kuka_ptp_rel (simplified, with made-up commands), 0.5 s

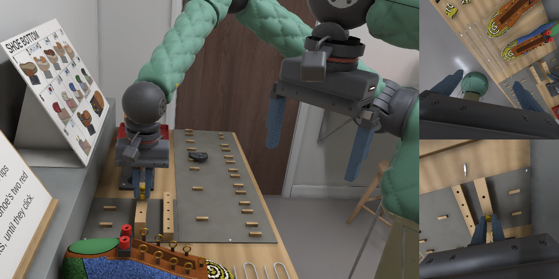R joints -37 131 20 101 -60 63 -25, 754 -490 70, 0 0 -100, 75 -66 0, 13. L joints 115 14 -91 82 -67 98 -110, 770 -116 317, 0 0 -100, 0 -100 0, 110. Torso joints 529. Camera 1215 81 524, -70 -59 -40, -67 73 10

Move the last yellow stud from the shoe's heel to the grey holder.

R: PTP_REL {A1 0.05, A2 0.02, A3 -0.03, A4 0.01, A5 0.07, A6 0.02, A7 -0.02}
R: GRIP(24.5)
L: PTP_REL {A1 0.01, A2 0.03, A3 0.01, A4 0.05, A5 0.00, A6 -0.01, A7 0.03}
